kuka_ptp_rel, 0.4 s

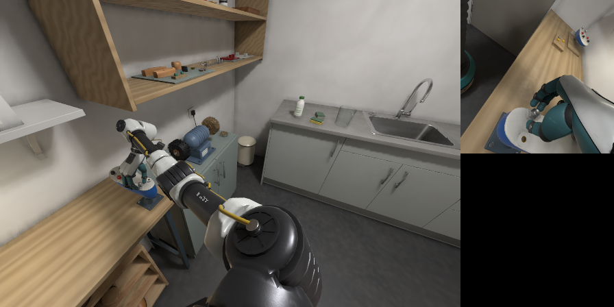R joints 62 26 45 52 -113 -89, 559 -373 1025, 0 1 -100, 9 100 1, 22, tips 14 28 125, 23 65 125, 6 65 125, -10 40 66, -21 39 60. Torso joints 417. Base. Camera 29 -86 1535, 31 -74 -60, -92 -39 1

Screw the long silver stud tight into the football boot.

PTP_REL {A1 2.71, A2 -0.75, A3 -4.83, A4 -2.43, A5 -0.37, A6 -4.90}
GRIP(21.6)
